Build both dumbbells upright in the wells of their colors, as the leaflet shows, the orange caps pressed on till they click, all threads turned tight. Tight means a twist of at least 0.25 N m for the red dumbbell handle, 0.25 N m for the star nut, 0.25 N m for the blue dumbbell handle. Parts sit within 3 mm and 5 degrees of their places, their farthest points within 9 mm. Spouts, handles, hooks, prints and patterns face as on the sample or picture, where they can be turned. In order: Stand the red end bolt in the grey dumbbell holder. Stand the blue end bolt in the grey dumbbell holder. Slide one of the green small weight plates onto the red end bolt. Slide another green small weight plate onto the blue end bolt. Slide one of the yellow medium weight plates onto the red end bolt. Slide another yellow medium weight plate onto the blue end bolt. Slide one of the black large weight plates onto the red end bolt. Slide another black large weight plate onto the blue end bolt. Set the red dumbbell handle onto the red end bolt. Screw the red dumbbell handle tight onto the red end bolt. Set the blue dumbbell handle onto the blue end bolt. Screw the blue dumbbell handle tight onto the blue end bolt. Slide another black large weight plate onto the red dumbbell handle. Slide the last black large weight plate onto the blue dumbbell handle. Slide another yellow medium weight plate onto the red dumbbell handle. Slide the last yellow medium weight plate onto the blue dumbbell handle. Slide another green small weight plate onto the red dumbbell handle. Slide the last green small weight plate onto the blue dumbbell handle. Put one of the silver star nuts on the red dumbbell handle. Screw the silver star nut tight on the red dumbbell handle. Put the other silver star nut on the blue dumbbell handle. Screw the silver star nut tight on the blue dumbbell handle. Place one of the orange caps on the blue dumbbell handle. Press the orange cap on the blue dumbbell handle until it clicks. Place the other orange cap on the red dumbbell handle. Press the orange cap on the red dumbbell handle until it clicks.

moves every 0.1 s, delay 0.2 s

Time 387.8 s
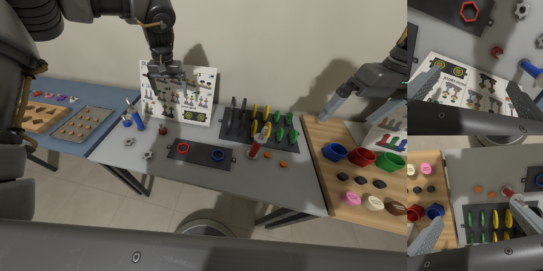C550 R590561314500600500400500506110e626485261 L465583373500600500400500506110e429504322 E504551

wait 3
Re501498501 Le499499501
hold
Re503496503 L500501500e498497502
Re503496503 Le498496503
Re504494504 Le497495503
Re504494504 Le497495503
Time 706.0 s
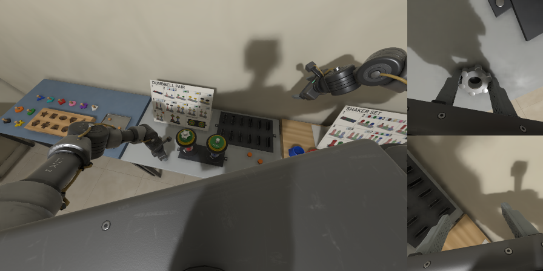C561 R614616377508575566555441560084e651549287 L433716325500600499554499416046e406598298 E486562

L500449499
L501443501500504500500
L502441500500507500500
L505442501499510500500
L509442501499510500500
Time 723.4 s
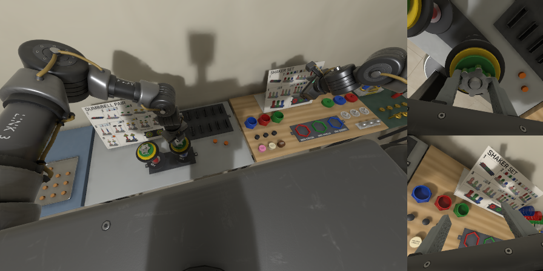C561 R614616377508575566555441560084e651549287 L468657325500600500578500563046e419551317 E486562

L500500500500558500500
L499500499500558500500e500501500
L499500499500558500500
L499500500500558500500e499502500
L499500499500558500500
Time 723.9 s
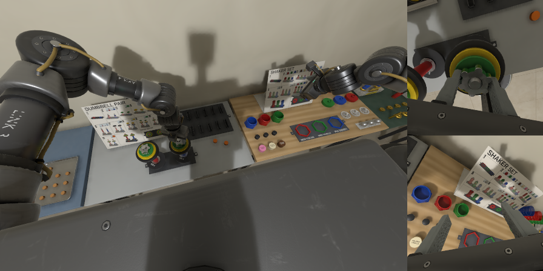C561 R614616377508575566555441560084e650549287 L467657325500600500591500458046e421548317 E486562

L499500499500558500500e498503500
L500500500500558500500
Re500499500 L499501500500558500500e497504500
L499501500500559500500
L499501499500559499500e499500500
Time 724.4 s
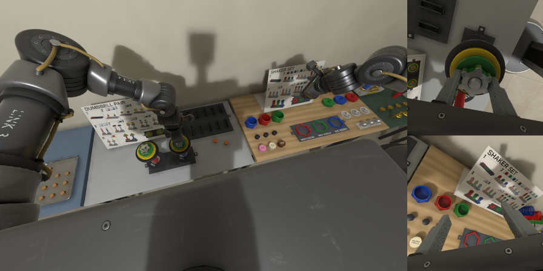C561 R614615377508575566555441560084e650549287 L468656325500600500514500401046e421547317 E486562

Re500498500 L499501500500558500500e499501500
L500501500500558500500
L499501500500546499500
L499500500500525499500
hold
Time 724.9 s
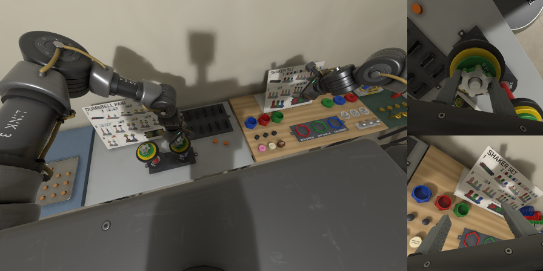C561 R614616377508575566555441560084e650550287 L468657325500600500431500428046e422548317 E486562

L500500500
hold
L500500500500500500515
hold
hold
hold
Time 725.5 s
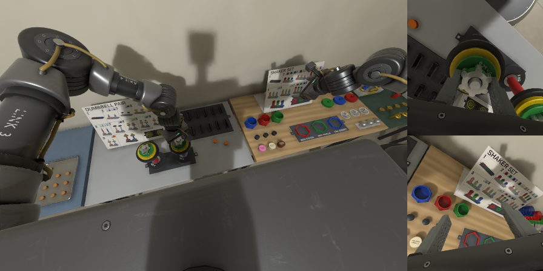C561 R614616377508575566555441560084e651550287 L468657325500600500422500437050e423546317 E486562

L500500499500496499500
L500500499500477499500
L499500500500457500500
L499500500500445500500
L500500500500442500500
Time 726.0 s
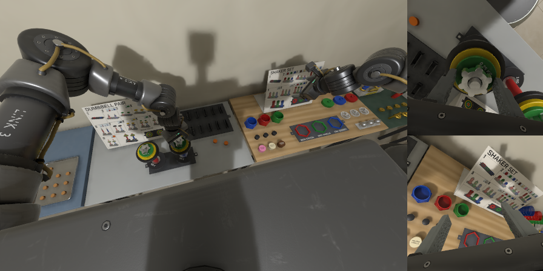C561 R614616377508575566555441560084e650550287 L468657325500600500436500423061e421549317 E486562

L500500500500442500500
L500500500500442500500
L500500499500442500500
L500501499500441500500e495512498
L500500500500442500500
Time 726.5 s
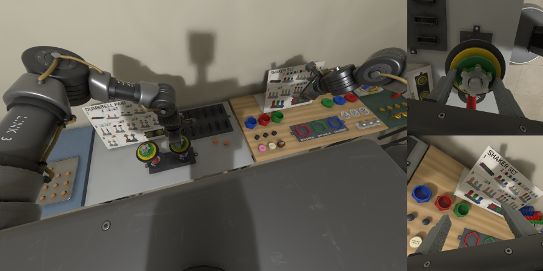C561 R614616377508575566555441560084e651549287 L467657325500600500519500402061e417555316 E486562

L500500500500442500500
L500500500500442500500
L500500500500442500500
L500500500500442500500e497509498
L500500500500442500500e500500500
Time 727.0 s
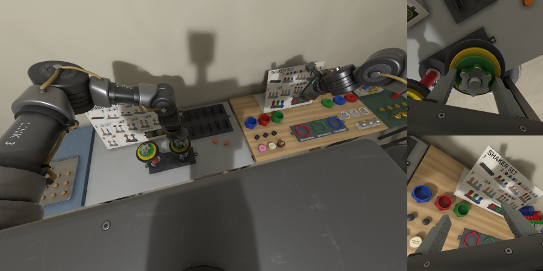C561 R614616377508575566555441560084e650550287 L468658325500600500593500464061e414561315 E486562

L499500500500442500500
L500500500500442500500e502497501
L500500499500442500500e502498501
L500499500500442500500e500500500
L500500500500442500500e500500500
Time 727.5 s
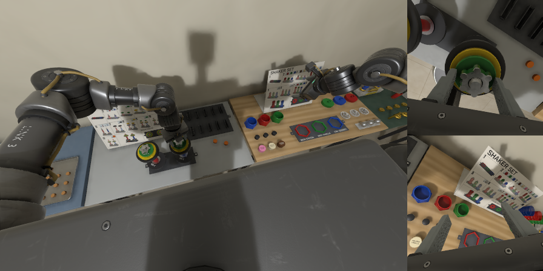C561 R614616377508575566555441560084e651550287 L467658325500600500574500568061e414563315 E486562

L499500500499441500500
L500500499499442500500e502497501
L500500500500442500500e499498500
L500500500500442500500e500500500
L500500500500442500500e500500500
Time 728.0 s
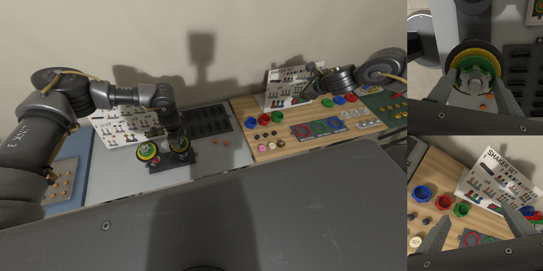C561 R614616377508575566555441560084e651549287 L468657325500600500482500598061e414563315 E486562

L500500500500442500500
L500499500500445500500e499504499
L499500499500464500500
L500500500500485500500
hold
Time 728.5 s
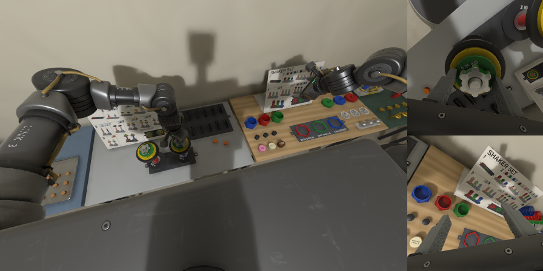C561 R614616377508575566555441560084e650549287 L467657325500600500412500548061e413564314 E486562

L500500499500500500460
L500500499500500500460
L500500500500500500460
L500500500500500500460
L499500500500500500490
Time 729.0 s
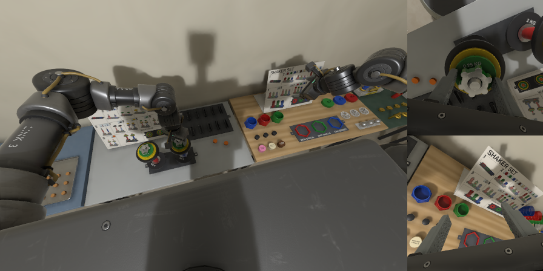C561 R614616377508575566555441560084e650549287 L467657325500600500407500536051e413565314 E486562

L499500500500500500490
L500500500500504500490
L500500500500523500500
L500500500500543500500
L500500500500555500500
L500500500500558500500e504486503
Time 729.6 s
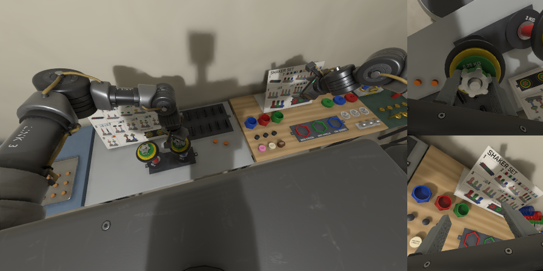C561 R614616377508575566555441560084e650550287 L468658325500600500411500546046e413564314 E486562

L500500500500559500500
L500500500500558500500
L500500500500557500500e507485503
L500500500500558500500
L500500499500558500500
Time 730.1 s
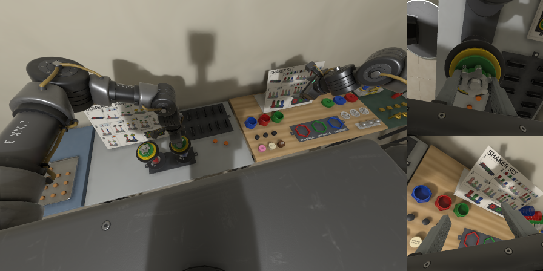C561 R614616377508575566555441560084e650549287 L467658325500600500489500599046e415558316 E486562

L500500499500559500500
L500500499500558500500
L500500499500558500500e510486502
L500500499500558500500e507490501
L500500499500559500500e504496501
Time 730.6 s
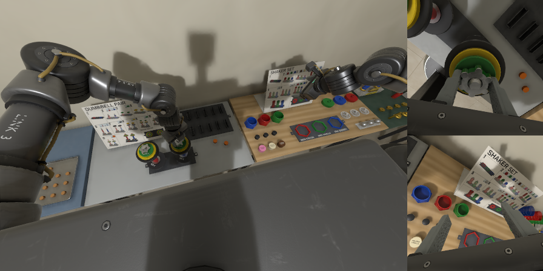C561 R614616377508575566555441560084e651549287 L468657325500600500578500562046e419551317 E486562

L500500499500559500500
L499500499500558500500e500500500
L499500499500559500500
L499500499500558500500e498503500
L499500499500558500500e499502500
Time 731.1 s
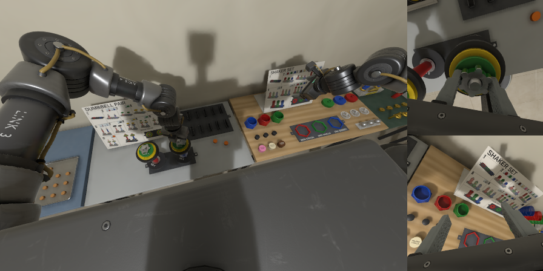C561 R614616377508575566555441560084e650550287 L468657325500600500591500459046e421548317 E486562

Re499498500 L499500499500558500500e497504500
L499500499500558500500
Re499500500 L499500500500559500500e498502500
L499500500500558500500
L499500500500558500500e498503500
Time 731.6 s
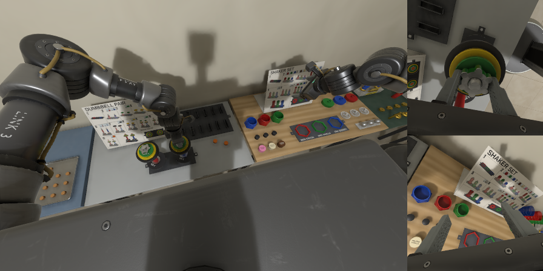C561 R614616377508575566555441560084e651549287 L468658325500600500513500401046e421549317 E486562

L499500500500558500500
L499500500500555500500
L499500500500536500500
hold
hold
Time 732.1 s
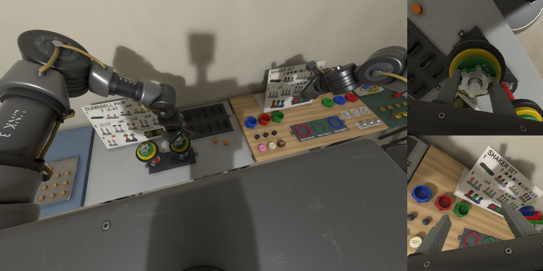C561 R614615377508575566555441560084e651549287 L468657325500600500426500433046e423546317 E486562

hold
hold
hold
L500500500500500500515
hold
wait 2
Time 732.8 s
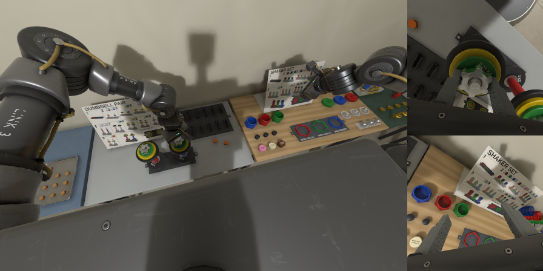C561 R614615377508575566555441560084e650549287 L467657325500600500422500437046e423546317 E486562

hold
hold
L500500500500488500500
L500500500500467500500
L499500500500449500500
L499500500500443500500
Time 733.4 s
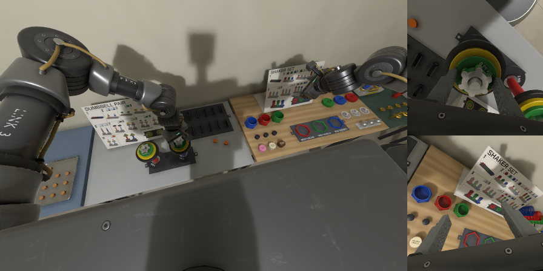C561 R614615377508575566555441560084e650549287 L468657325500600500429500429061e422547317 E486562

L499500499500442500500
L500500499500442500500
L500500499500441500500
L500500500500441500500
L499500500500442500500
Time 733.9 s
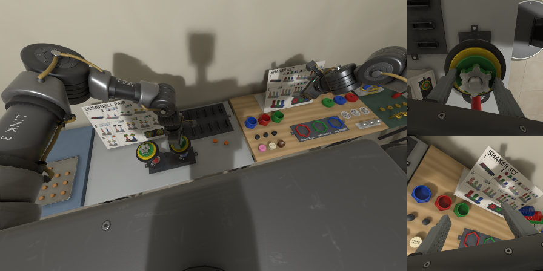C561 R614615377508575566555441560084e651549287 L467657325500600500509500400061e418553316 E486562

L500500500500443500500
L500500500500442500500e498510498
L500500500500441500500
L500500500500442500500
L500501499500442500500e499506499
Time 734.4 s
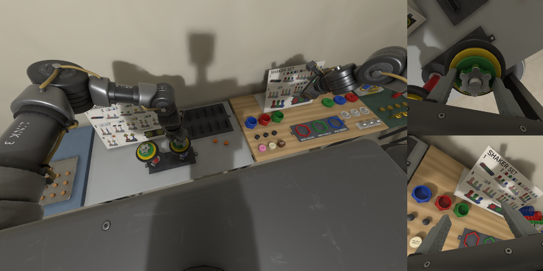C561 R614616377508575566555441560084e651549287 L467658325500600500593500464061e414562315 E486562

L500500500500442500500e501501500
L500500500500443500500e502497501
L500500500500442500500e500499500
L500500499500442500500
L500499500500442500500e500500500
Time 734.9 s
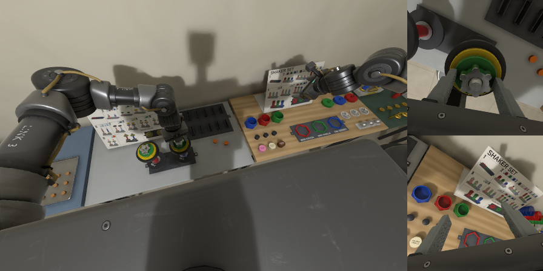C561 R614616377508575566555441560084e651549287 L467658325500600500580500560061e414563314 E486562

L500500500499442500500e502498501
L500500500499441500500e501496501
L500500500500441500500e500499500
L500499500500442500500
L500500500500443500500e500500500
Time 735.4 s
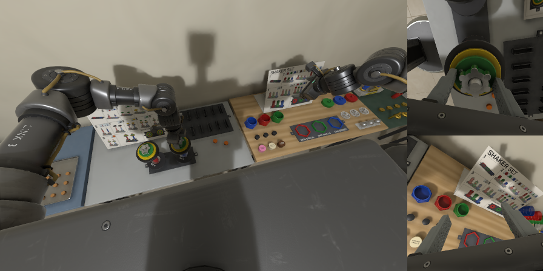C561 R614616377508575566555441560084e651549287 L468658325500600500502500600061e414563315 E486562

L499500499500442500500e500500500
L499500500500442500500
L500500500500454500500
L500501499500475500500
L500500500500492500500
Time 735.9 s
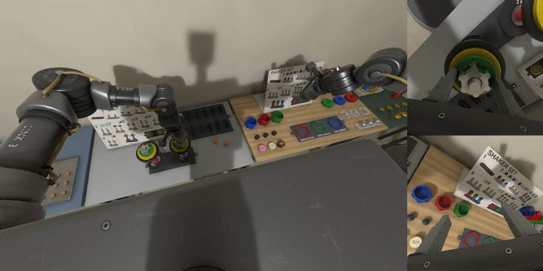C561 R614616377508575566555441560084e650550287 L467658325500600500412500548061e413566314 E486562

hold
L500499500500500500460
L500499500500501500460
L500500500500501500460
L500500500500500500460
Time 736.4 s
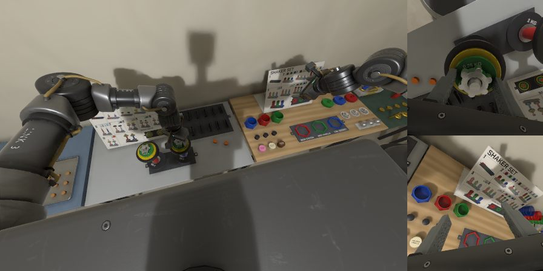C561 R614616377508575566555441560084e650550287 L468658325500600500406500535054e413566314 E486562

L499500500500500500490
L499500500500500500490
L499500500500512500490e502493502
L500500500500533500500
L500500500500551500500
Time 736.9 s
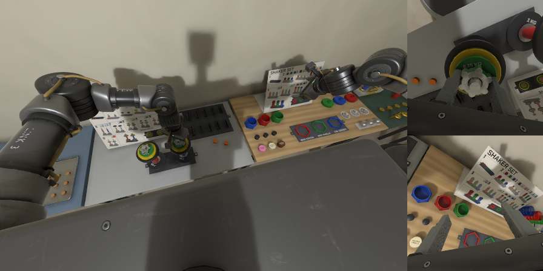C561 R614616377508575566555441560084e650550287 L468658325500600500408500540046e413566314 E486562

L500500500500557500500
L500500500500558500500
L500501500500558500500e505486503
L500501500500558500500
L500501500500558500500
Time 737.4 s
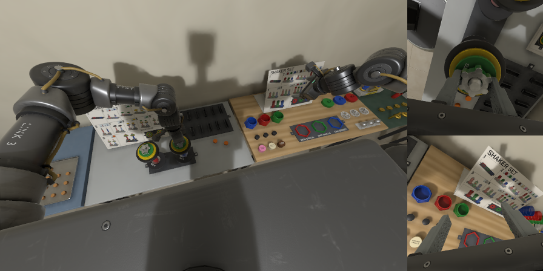C561 R614616377508575566555441560084e651549287 L468658325500600500469500595046e415561315 E486562

L500501500500558500500e506487502
L500501500500559500500
L500501499500559500500
L500501499500558500500e508486502
L500501499500558500500
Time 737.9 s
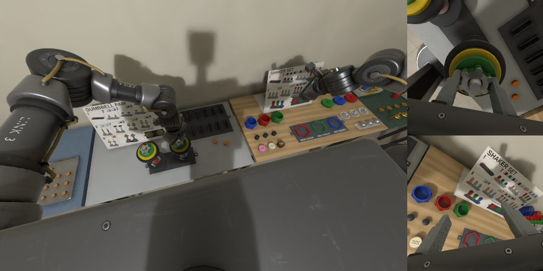C561 R614617377508575566555441560084e651550287 L468659325500600500571500570046e419554317 E486562

L500501500500558500500e504494500
L500501499500559500500
Re499500500 L499501499500558500500e499501500
L499501499500558500500
Re499500500 L499501500500559500500e497503500
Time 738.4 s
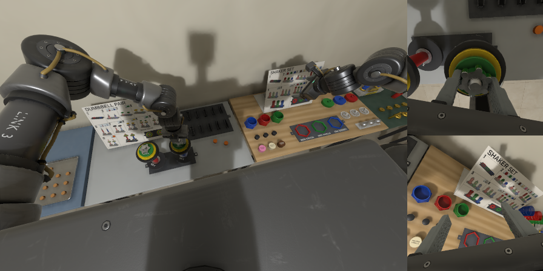C561 R614616377508575566555441560084e651549287 L468658325500600500597500478046e421549317 E486562

L500501499500559500500
Re499500500 L499501499500558500500e497504499
L499501499500558500500
Re499500500 L499501500500558500500e497504499
L500501500500558500500
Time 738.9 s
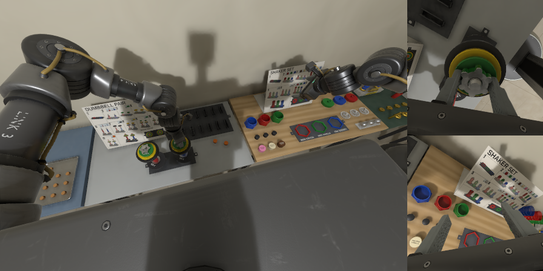C561 R614616377508575566555441560084e650549287 L467658325500600500542500409046e421549317 E486562

L499501500500559500500e497505499
L499501500500558500500
L499501500500558500500
L499501500500546500500
L500501500500525500500
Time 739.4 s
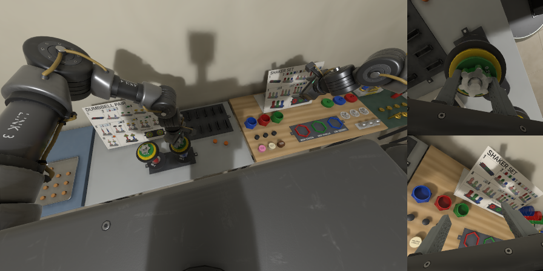C561 R614617377508575566555441560084e651550287 L468659325500600500438500422046e422549317 E486562

hold
hold
L499501500
L499501500500500500515
hold
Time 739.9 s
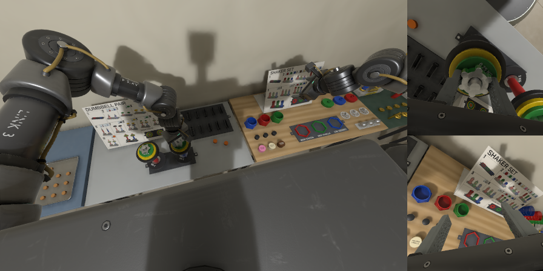C561 R614617377508575566555441560084e650550287 L468659325500600500422500437046e423547318 E486562

hold
hold
L500499500500495500500
L500499500500477500500
L500500500500457500500
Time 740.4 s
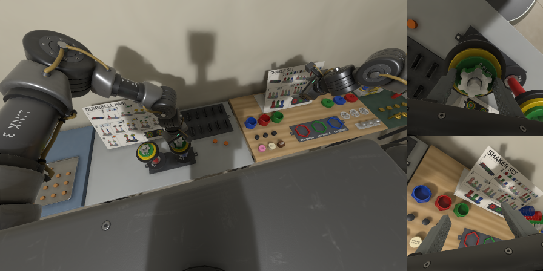C561 R614617377508575566555441560084e651550287 L467659325500600500423500436061e423548317 E486562

L500500500500444500500
L499500500500441500500
L499500500500442500500
L499500500500442500500
L500500499500442500500
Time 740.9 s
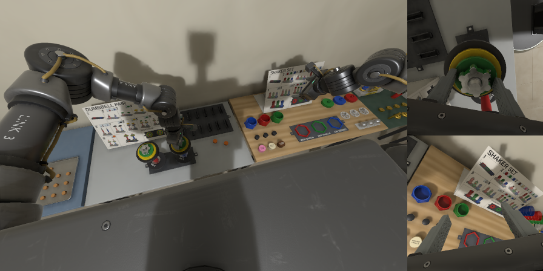C561 R614617377508575566555441560084e650550287 L467659325500600500490500401061e419553317 E486562

L500500500500442500500
L500501500500442500500
L500500500500442500500
L500500499500442500500
L499500500500442500500e497510498
